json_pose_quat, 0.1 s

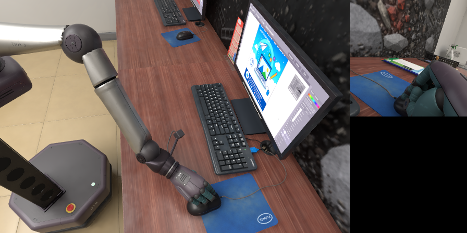R 217 -766 36, 25 -65 -71, -30 -75 58, 0, tips 21 44 80, 18 48 125, 6 43 74, -10 40 66, -22 39 60. Camera -26 -754 659, 54 31 -78, 55 -83 5
{"arm": {"position": [0.217, -0.766, 0.036], "rotation": [0.335, 0.920, -0.101, 0.174], "gripper": 0.000, "thumb": [0.021, 0.044, 0.080], "index": [0.018, 0.048, 0.125], "middle": [0.006, 0.043, 0.074], "ring": [-0.010, 0.040, 0.066], "little": [-0.022, 0.039, 0.060]}}

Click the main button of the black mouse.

{"arm": {"position": [0.217, -0.765, 0.061], "index": [0.017, 0.048, 0.124], "middle": [0.006, 0.043, 0.075], "little": [-0.022, 0.038, 0.060]}}
